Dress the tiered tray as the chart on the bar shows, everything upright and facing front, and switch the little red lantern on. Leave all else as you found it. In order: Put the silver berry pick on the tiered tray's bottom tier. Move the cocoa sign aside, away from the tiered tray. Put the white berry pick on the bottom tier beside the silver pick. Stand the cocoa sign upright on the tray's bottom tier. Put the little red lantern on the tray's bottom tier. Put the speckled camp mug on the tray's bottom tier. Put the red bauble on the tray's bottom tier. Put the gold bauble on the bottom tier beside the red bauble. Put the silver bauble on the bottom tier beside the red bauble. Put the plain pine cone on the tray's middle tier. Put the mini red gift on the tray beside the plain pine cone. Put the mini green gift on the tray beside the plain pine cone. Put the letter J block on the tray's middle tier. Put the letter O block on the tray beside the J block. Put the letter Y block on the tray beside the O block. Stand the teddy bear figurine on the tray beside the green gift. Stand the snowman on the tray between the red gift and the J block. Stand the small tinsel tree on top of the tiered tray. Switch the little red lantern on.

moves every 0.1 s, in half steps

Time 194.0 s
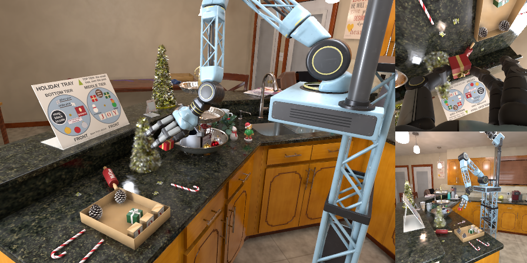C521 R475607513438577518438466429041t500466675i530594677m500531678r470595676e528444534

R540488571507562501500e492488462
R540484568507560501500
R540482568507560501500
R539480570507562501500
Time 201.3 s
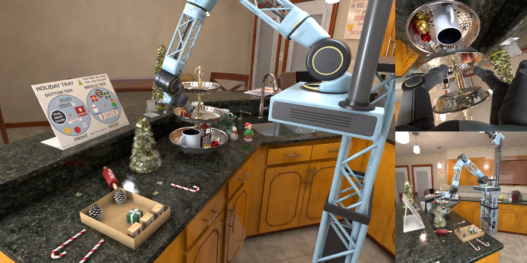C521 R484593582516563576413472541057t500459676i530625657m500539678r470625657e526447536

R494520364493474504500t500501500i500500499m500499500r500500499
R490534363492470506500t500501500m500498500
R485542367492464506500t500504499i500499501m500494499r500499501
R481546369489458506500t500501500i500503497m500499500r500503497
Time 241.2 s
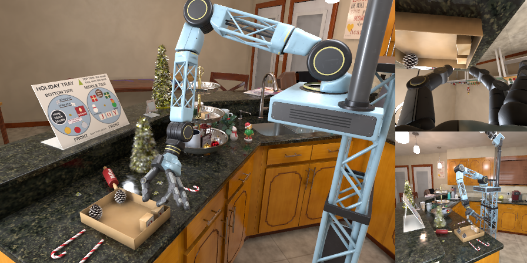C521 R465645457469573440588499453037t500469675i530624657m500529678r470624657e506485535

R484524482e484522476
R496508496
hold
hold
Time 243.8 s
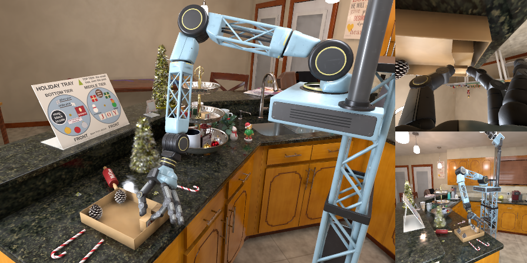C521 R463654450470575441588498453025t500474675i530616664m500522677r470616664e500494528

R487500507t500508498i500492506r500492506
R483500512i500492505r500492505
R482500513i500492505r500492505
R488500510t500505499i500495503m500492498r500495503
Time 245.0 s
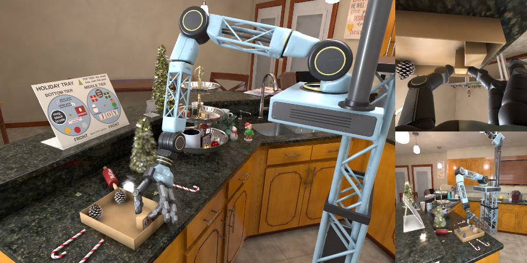C521 R459654453470575441588498453032t500470676i530611668m500526677r470610668e501495531

R501504501499504499500t500499500
R502508504498506496500i500506495m500502500r500507495
R503508506497504494500i500510492r500510492
R502506504t500499500i500511492m500502501r500511491
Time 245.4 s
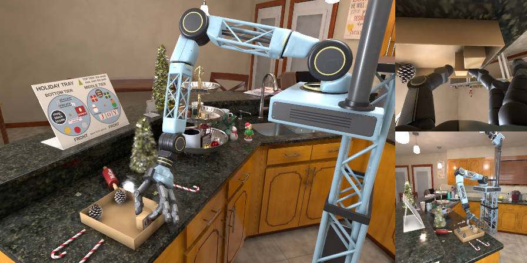C521 R459656453470575441587496451034t500470676i530615664m500527677r470616664e501496532

R502504504499502499500i500508494m500502501r500508493
Ri500505496
R501500499r500503498
Rt500502500m500498500
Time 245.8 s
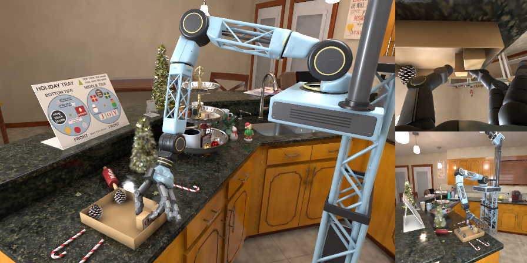C521 R459656454470575441586495450036t500469676i530624658m500529678r470624657e502497533

Rt500505500i500501499m500495500r500501499
Rt500508500m500491500
Rt500511500m500490500
Rt500502500i500499501m500496499r500499501
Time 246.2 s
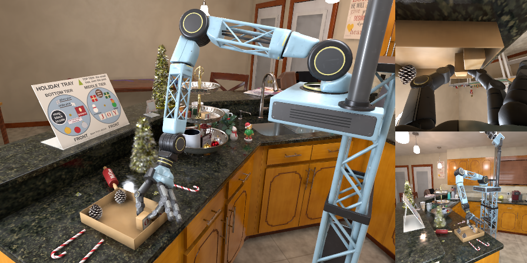C521 R459656454470575441586495450026t500474676i530625657m500524679r470624657e502497533

Rt500504498i500495504m500492496r500495505
Rt500506497i500493506m500486494r500493506
Rt500507497i500493506m500487495r500493506
Rt500509497i500492506m500487496r500492506
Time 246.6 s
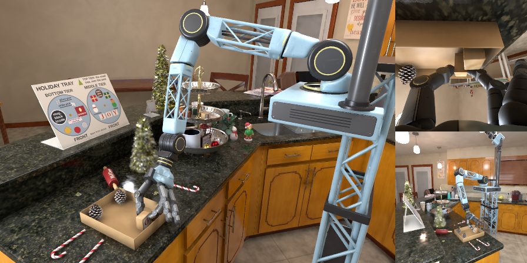C521 R459656454470575441586495450025t500474676i530618663m500523678r470618663e502497533

Ri500492506r500492506
R499498499i500492506r500492506
R494488494i500492505r500492505
R488478489497500500500i500492505r500492505
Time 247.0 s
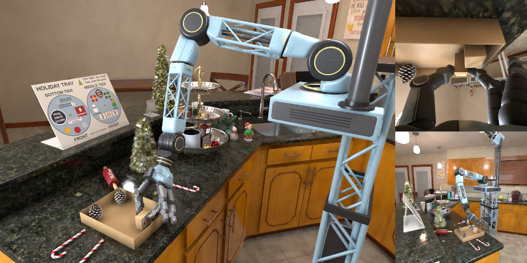C521 R458654453470575441586495450025t500474676i530607670m500523678r470608670e502496533

R487466488496502502500
R490460490494502503500i500494503r500494503e509480511
R494470494e507482510
R499488499e503498506
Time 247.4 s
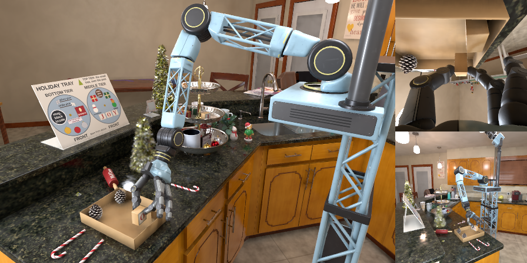C521 R457648451469573439586495449025t500474676i530601674m500523678r470601674e503493534

Ri500495502r500496502e500504500
hold
R501496501i500495502r500496502
R506472506497502503500
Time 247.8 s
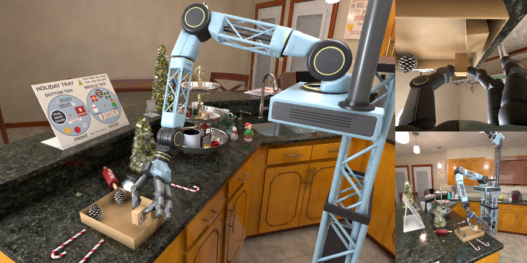C521 R457648451469573439586495449025t500474676i530596676m500523678r470597676e503492535

R513448512496502504500
R528430529496502504500e532440533
R545426548496502504500r500498500
R561428572
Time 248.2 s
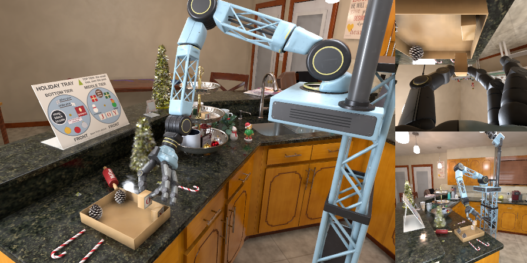C521 R463633459465570438585496447025t500474676i530595676m500523678r470595676e509480540

R574434587497502503500
R582442597
R586452601e578444577
R588460605497502500500e583452579
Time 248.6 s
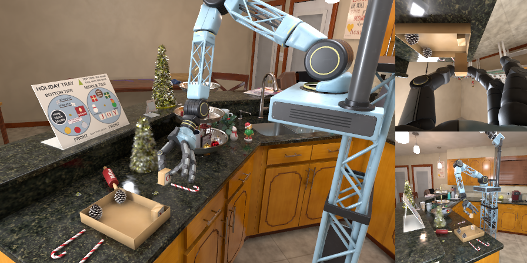C521 R477623476463569438584497446025t500474676i530595676m500523678r470594676e523466553

R589464607e582458573
R590468605497502503500e584460569
R592474607497502503500
R592478607497502503500
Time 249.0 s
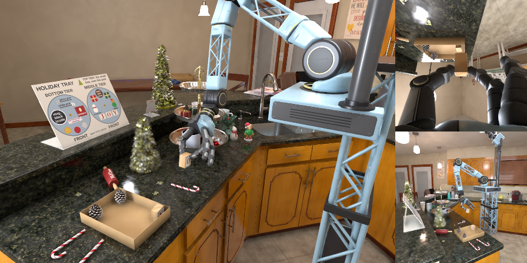C521 R498615500460568438583498444025t500474676i530595676m500523678r470594676e540458566

R592478609496504504500
R593480608496504504500
R593482608494504506500
R593482608494504506500
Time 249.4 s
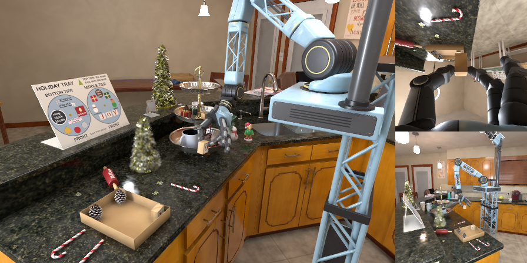C521 R517611523455564438581500441025t500474676i530595676m500523678r470594676e557452576

R592482609493506507500
R592482609493506507500
R590482611493506510500
R588478614493506510500
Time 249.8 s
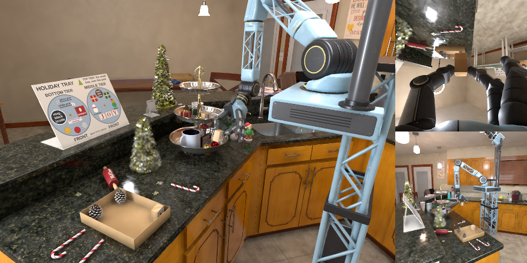C521 R535606545448558438578502437025t500474676i530595676m500523678r470594676e574450584

R582476617493504507500e574500529
R574472620492504506500
R564468621492502506500
R551464626492502506500
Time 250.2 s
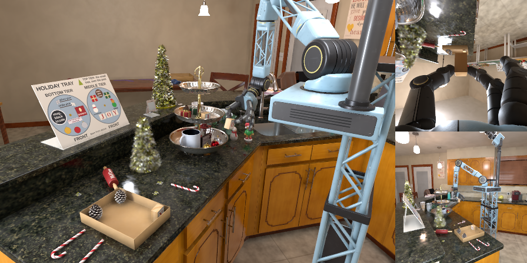C521 R549599570444553437576503435025t500474676i530595676m500523678r470594676e587450589

R537462629493500504500
R517460633492500503500
R498460630493500502500
R478468625493500502500
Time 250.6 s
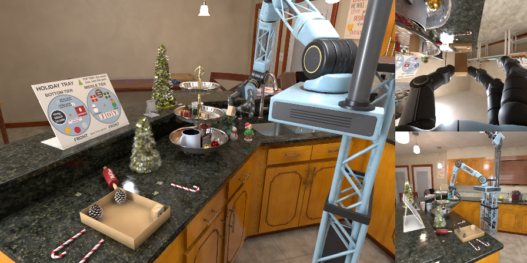C521 R551591596443549434576501435025t500474676i530595676m500523678r470594676e592452591

R460476617494500500500
R446490603
R436504591499500499500
R430524574501498496500
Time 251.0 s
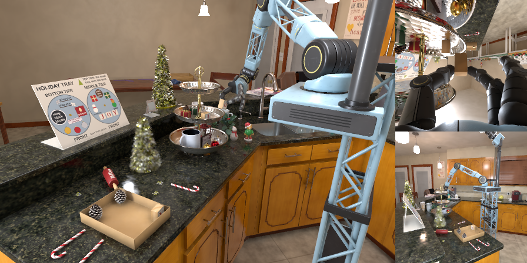C521 R541589617444548432576498435025t500474676i530595676m500523678r470594676e588461596

R428538558506494494500
R429548534510494493500
R435552510511494491500
R449546490510494493500
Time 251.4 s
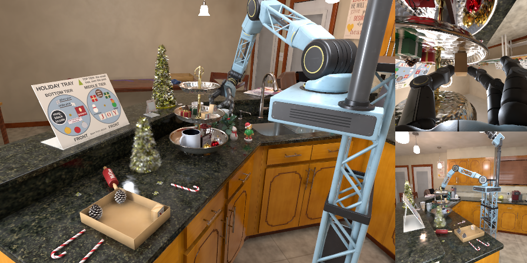C521 R527599622451554432580497440025t500474676i530595676m500523678r470594676e578471598

R464534480508496494500e474504492
R480518486
R494506494504500498500
hold
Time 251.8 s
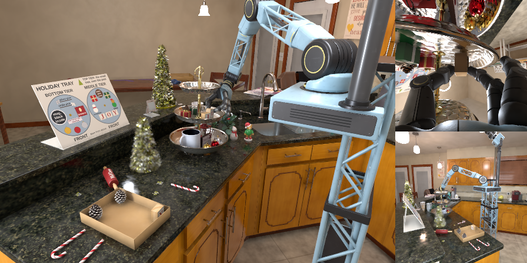C521 R524603620453557433580497441025t500474676i530595676m500523678r470594676e574472597

hold
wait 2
R500500500
R500502500
R500504500
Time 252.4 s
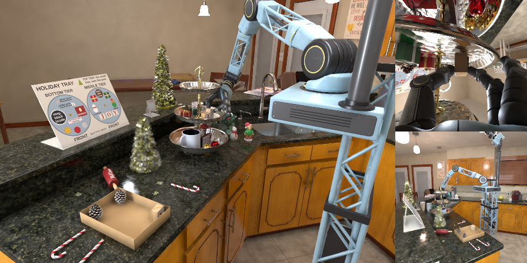C521 R524603620453558433580498441025t500474676i530595676m500523678r470594676e574472597

R500506500
R500506500
R499504499
R499504499
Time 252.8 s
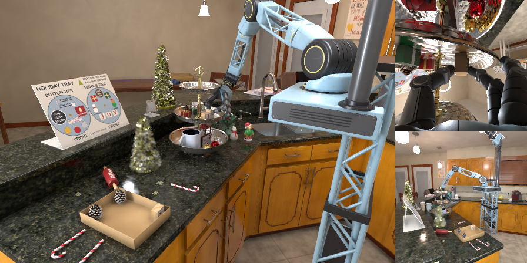C521 R524604620453558433580497441025t500474676i530595676m500523678r470594676e574473597

R500504500
R500504500
R500504500
R500500500
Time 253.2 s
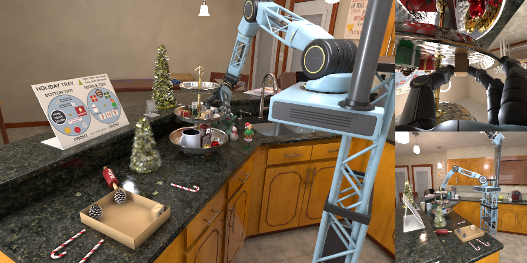C521 R524605620453558433580498441025t500474676i530595676m500523678r470594676e574474597

hold
hold
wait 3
Rt500507498m500490497
Rt500502499m500497499
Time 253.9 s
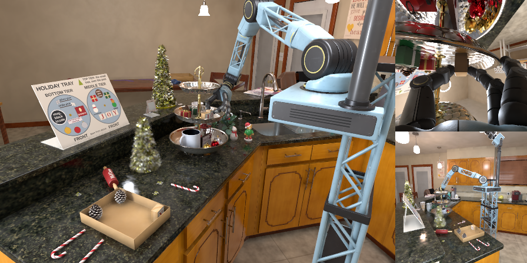C521 R524605620453558433580497441025t500474676i530595676m500523678r470594676e574474597

Rt500499500m500501500
hold
Rt500499500
Rt500499500m500501500
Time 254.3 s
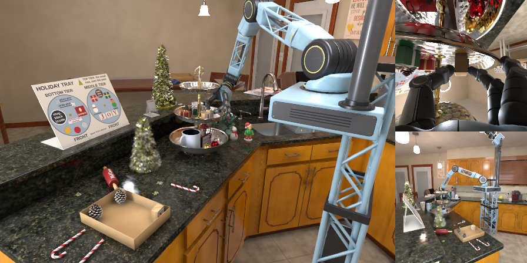C521 R524605620453558433580498441028t500473676i530595676m500525678r470594676e574474597

Rt500497500i500502499m500503500r500502499
Rt500492500i500511494m500508500r500511495
Rt500492500i500517491m500508500r500516491
Ri500517490r500520488
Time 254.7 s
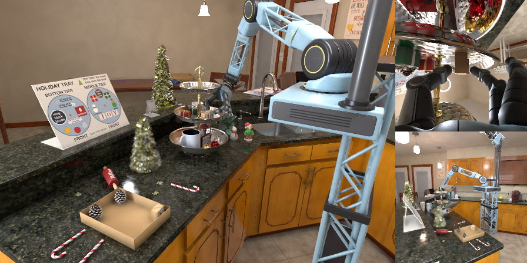C521 R524605620453558433580497441042t500466676i530607670m500532678r470606670e574474597

Rt500498500i500515490r500519488
Ri500513490r500514490
Ri500510492r500508494
Ri500507495r500504497
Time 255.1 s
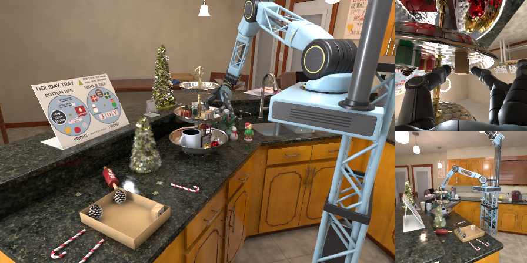C521 R524605620453558433580497441045t500465676i530622659m500533678r470624658e574474597

hold
hold
R510492512
R522482524499502499500
R538472530497502500500r500500499
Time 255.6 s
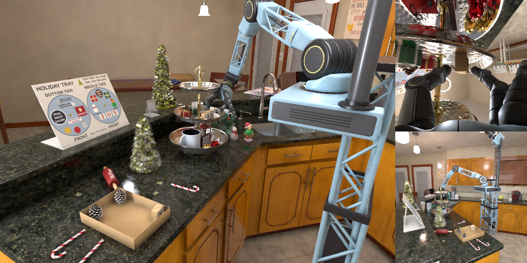C521 R526603623453558434580497440045t500465676i530625657m500533678r470624657e575474598

R549466524496502502500
R565468510494502503500r500501498
R579474490494502503500t500502500m500498500r500503497
R591486468494502506500i500499501m500496499r500504496
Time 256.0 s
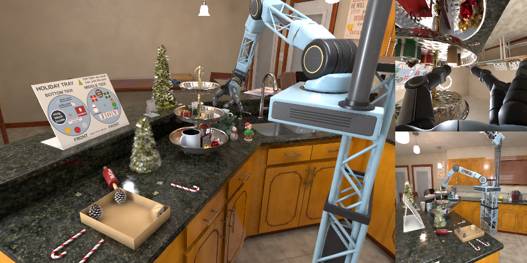C521 R538597625451555433579496439045t500465676i530624657m500533678r470620661e582470599

R594494451495500509500t500501500i500500499m500499500r500505496
R586506433495500509500m500499500
R572516422496498507500t500503499i500499501m500495499r500504497e542482502
R553522410499498507500t500501500i500501499m500499500r500503497
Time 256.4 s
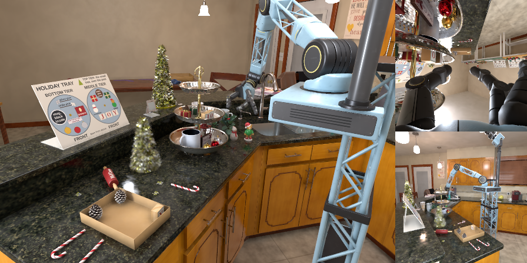C521 R556597612447550432579500438041t500466676i530624657m500530678r470623659e592465599

R540526400500498506500t500501500m500498500
R518530391502498504500t500504499i500497503m500494499r500499501
R500532384t500500501i500501499m500500501r500501499
R476532380503498500500t500503499i500499501m500495499r500499501
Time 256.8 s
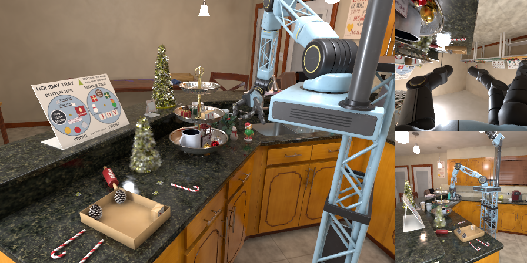C521 R560603590445548432579503438034t500469675i530624657m500526677r470624658e595462598

R459532378506498500500t500500501i500500499m500503501r500501499
R445532381507496498500i500505496r500503497
R435530386507496496500i500505496
R425526390507494493500
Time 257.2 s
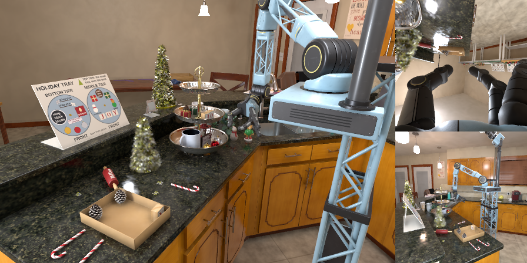C521 R550610566446551433580505440036t500469676i530623659m500528678r470623659e587460595

R420524393508494491500
R415522395510492490500
R415522395510492490500e428494468
R414520396508492491500
